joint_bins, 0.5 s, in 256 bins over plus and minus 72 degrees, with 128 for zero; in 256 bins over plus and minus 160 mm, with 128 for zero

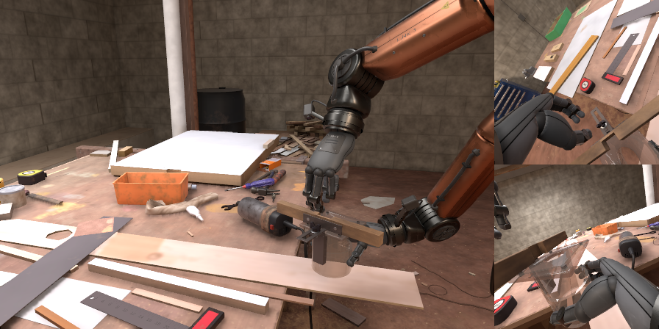R joints -55 87 -40 111 17 -65 103, 542 87 817, 53 78 -34, 83 -56 1, 71, tips 13 -3 104, 17 81 105, 4 80 105, -11 79 102. L joints -3 45 15 85 -64 71 115, 563 152 947, -4 -13 -99, -36 -92 14, 20, tips 13 -23 105, 20 -56 105, 6 -56 105, -9 -34 55. Torso joints 72. Camera 531 717 1175, 26 -92 -28, -96 -27 -1

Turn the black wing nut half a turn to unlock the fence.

135 130 124 103 160 158 111 176 128 128 128 128 128 128 128 128 128 128 128 128 133 101 130 145 136 131 118 97 128 128 128 128 128 128 128 128 128 128 128 128 128
